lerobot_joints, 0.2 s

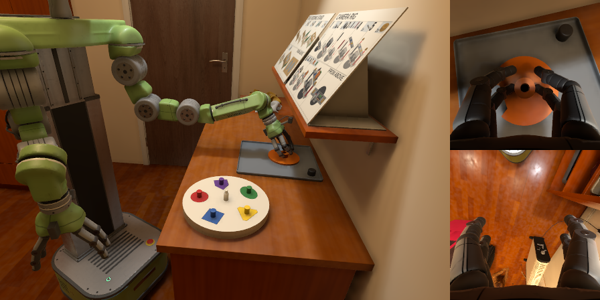R joints 20 -35 96 55 69 -158 3, 417 -321 26, 0 0 -100, 70 71 0, 126, tips 18 -74 147, 18 74 147, -18 74 147, -18 -74 147. L joints 30 21 53 34 38 -88 95, 688 489 42, 58 10 -81, 17 -99 0, 28, tips 18 22 147, 18 -22 147, -18 -24 148, -18 24 148. Torso joints 535. Base. Camera 946 -510 551, -44 77 -46, 86 51 3
{"right_j1.pos": 20.4, "right_j2.pos": -35.3, "right_j3.pos": 96.4, "right_j4.pos": 55.4, "right_j5.pos": 68.5, "right_j6.pos": -157.7, "right_j7.pos": 2.7, "right_grip.pos": 100, "right_thumb_x.pos": 18.4, "right_thumb_y.pos": -73.8, "right_thumb_z.pos": 146.7, "right_index_x.pos": 18.4, "right_index_y.pos": 73.7, "right_index_z.pos": 146.7, "right_middle_x.pos": -18.4, "right_middle_y.pos": 73.7, "right_middle_z.pos": 146.7, "right_ring_x.pos": -18.4, "right_ring_y.pos": -73.7, "right_ring_z.pos": 146.7, "left_j1.pos": 30.0, "left_j2.pos": 20.9, "left_j3.pos": 52.6, "left_j4.pos": 34.0, "left_j5.pos": 38.0, "left_j6.pos": -87.8, "left_j7.pos": 95.5, "left_grip.pos": 22, "left_thumb_x.pos": 18.4, "left_thumb_y.pos": 22.1, "left_thumb_z.pos": 146.7, "left_index_x.pos": 18.4, "left_index_y.pos": -21.8, "left_index_z.pos": 146.8, "left_middle_x.pos": -18.4, "left_middle_y.pos": -24.1, "left_middle_z.pos": 147.7, "left_ring_x.pos": -18.4, "left_ring_y.pos": 24.2, "left_ring_z.pos": 147.7, "t1.pos": 534.7, "forward.pos": 0.0, "left.pos": 0.0, "turn_left.pos": 0.0}

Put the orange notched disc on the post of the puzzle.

{"right_j1.pos": 20.5, "right_j2.pos": -35.4, "right_j3.pos": 96.5, "right_j4.pos": 55.5, "right_j5.pos": 68.6, "right_j6.pos": -157.7, "right_j7.pos": 2.6, "right_grip.pos": 100, "right_thumb_x.pos": 18.4, "right_thumb_y.pos": -73.8, "right_thumb_z.pos": 146.7, "right_index_x.pos": 18.4, "right_index_y.pos": 73.6, "right_index_z.pos": 146.7, "right_middle_x.pos": -18.4, "right_middle_y.pos": 73.6, "right_middle_z.pos": 146.7, "right_ring_x.pos": -18.4, "right_ring_y.pos": -73.6, "right_ring_z.pos": 146.7, "left_j1.pos": 28.5, "left_j2.pos": 18.2, "left_j3.pos": 57.9, "left_j4.pos": 35.4, "left_j5.pos": 39.4, "left_j6.pos": -92.3, "left_j7.pos": 99.2, "left_grip.pos": 22, "left_thumb_x.pos": 18.4, "left_thumb_y.pos": 21.7, "left_thumb_z.pos": 147.0, "left_index_x.pos": 18.4, "left_index_y.pos": -22.2, "left_index_z.pos": 146.9, "left_middle_x.pos": -18.4, "left_middle_y.pos": -19.1, "left_middle_z.pos": 146.5, "left_ring_x.pos": -18.4, "left_ring_y.pos": 19.1, "left_ring_z.pos": 146.3, "t1.pos": 534.7, "forward.pos": 0.0, "left.pos": 0.0, "turn_left.pos": 0.0}
